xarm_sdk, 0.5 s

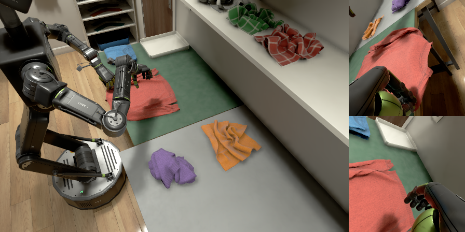R 467 -102 985, 6 -3 -100, 77 64 3, 62, tips 15 8 124, 21 86 125, 4 86 126, -12 86 121, -27 88 109. L 311 106 824, 6 0 -100, -43 90 -3, 0, tips 17 -40 123, 23 -47 124, 5 -47 125, -13 -47 122, -28 -49 109. Base. Camera 224 -1034 1803, 28 59 -76, 91 -42 0
right.set_servo_cartesian([467.0, -102.4, 985.2, 178.3, 3.6, 129.4])
right.set_gripper_position(552)
right.move_thumb(15.2, 8.3, 124.3)
right.move_index(21.3, 85.6, 125.3)
right.move_middle(3.9, 85.7, 125.5)
right.move_ring(-12.4, 86.1, 121.5)
right.move_little(-27.4, 87.7, 109.5)
left.set_servo_cartesian([311.5, 106.5, 824.3, -178.5, 3.0, -154.7])
left.set_gripper_position(0)
left.move_thumb(16.6, -39.9, 122.8)
left.move_index(23.4, -46.5, 124.5)
left.move_middle(5.0, -47.3, 125.4)
left.move_ring(-12.7, -46.9, 121.7)
left.move_little(-28.0, -49.3, 109.2)
base.move(0.0, 0.0, 0.0)

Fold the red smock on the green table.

right.set_servo_cartesian([466.5, -103.1, 983.8, 178.3, 3.6, 129.4])
right.set_gripper_position(555)
right.move_thumb(15.3, 8.4, 124.3)
right.move_middle(3.8, 85.5, 125.7)
right.move_little(-27.2, 87.5, 109.4)
left.set_servo_cartesian([312.7, 105.4, 824.5, -178.5, 2.9, -154.7])
left.move_thumb(18.3, -59.5, 114.4)
left.move_index(19.5, -34.9, 118.8)
left.move_middle(4.9, -40.1, 121.8)
left.move_ring(-12.7, -47.1, 121.7)
left.move_little(-27.8, -49.6, 109.2)
base.move(0.1, 0.0, 0.0)
